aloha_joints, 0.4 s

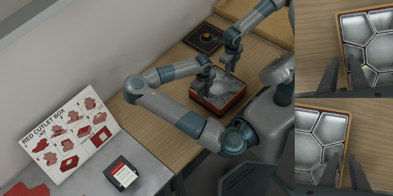R joints 112 34 -107 127 -78 75 80, 461 -124 972, 0 0 -100, 16 -99 0, 26. L joints 110 28 -103 131 -79 77 -71, 424 84 972, 0 0 -100, 16 -99 0, 26. Torso joints 663. Base. Camera -387 722 2419, 55 -23 -80, -56 -81 -15
[1.919, 0.489, -1.793, 2.288, -1.377, 1.337, -1.240, 0.20, 1.959, 0.588, -1.873, 2.223, -1.362, 1.315, 1.399, 0.20, 0.663, 0.000, 0.000, 0.000]

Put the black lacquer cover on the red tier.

[1.983, 0.717, -1.769, 2.326, -1.296, 1.422, -1.423, 0.20, 1.957, 0.621, -1.870, 1.929, -1.302, 1.399, 1.079, 0.41, 0.663, 0.000, 0.000, 0.000]
